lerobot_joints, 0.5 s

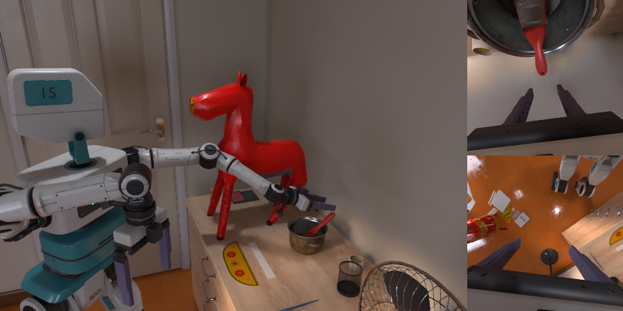R joints 129 33 -114 73 -59 99 -145, 516 -241 376, 0 0 -100, 0 100 0, 128. L joints 91 43 -125 49 -152 43 -77, 731 633 198, 65 67 -35, -71 70 2, 62. Torso joints 309. Camera 1031 -807 980, -42 83 -37, 89 45 -1
{"right_j1.pos": 129.1, "right_j2.pos": 33.2, "right_j3.pos": -114.1, "right_j4.pos": 72.6, "right_j5.pos": -59.3, "right_j6.pos": 99.0, "right_j7.pos": -145.1, "right_grip.pos": 100, "left_j1.pos": 90.8, "left_j2.pos": 43.2, "left_j3.pos": -124.6, "left_j4.pos": 48.9, "left_j5.pos": -151.5, "left_j6.pos": 42.6, "left_j7.pos": -76.6, "left_grip.pos": 49, "t1.pos": 308.7}

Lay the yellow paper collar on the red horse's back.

{"right_j1.pos": 128.6, "right_j2.pos": 33.7, "right_j3.pos": -114.2, "right_j4.pos": 73.7, "right_j5.pos": -59.7, "right_j6.pos": 98.1, "right_j7.pos": -144.6, "right_grip.pos": 100, "left_j1.pos": 89.6, "left_j2.pos": 42.7, "left_j3.pos": -124.3, "left_j4.pos": 48.0, "left_j5.pos": -152.2, "left_j6.pos": 42.3, "left_j7.pos": -75.7, "left_grip.pos": 49, "t1.pos": 359.9}
